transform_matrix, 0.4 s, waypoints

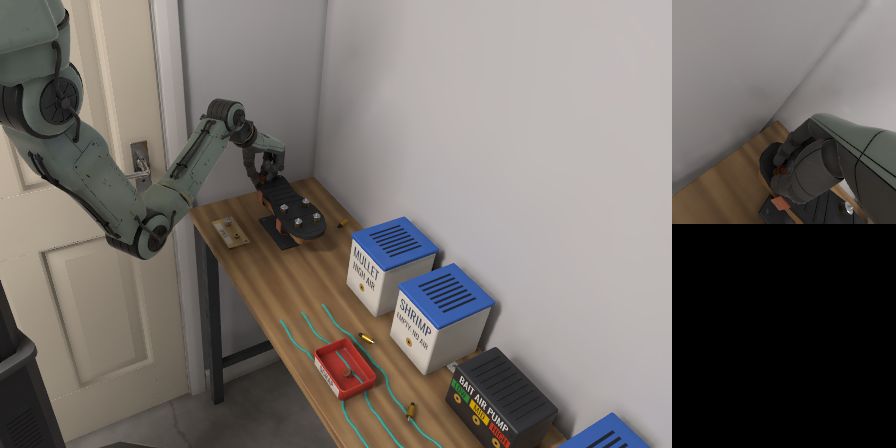R 685 105 120, 1 0 -100, 99 -12 1, 14, tips 20 40 149, 31 72 150, 8 73 150, -13 48 79. Base. Camera -297 -788 1014, 66 43 -62, 60 -79 9
matrix: 0.116 0.993 0.006 0.685 0.993 -0.116 -0.002 0.105 -0.002 0.006 -1.000 0.120; gripper: 0.014; thumb: 0.020 0.040 0.149; index: 0.031 0.072 0.150; middle: 0.008 0.073 0.150; ring: -0.013 0.048 0.079
base: 0.000 0.000 0.000

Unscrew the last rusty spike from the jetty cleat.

matrix: -0.117 0.993 0.002 0.686 0.993 0.117 -0.003 0.104 -0.003 0.002 -1.000 0.119; gripper: 0.000; thumb: 0.021 0.051 0.146; index: 0.030 0.066 0.148; middle: 0.008 0.069 0.148
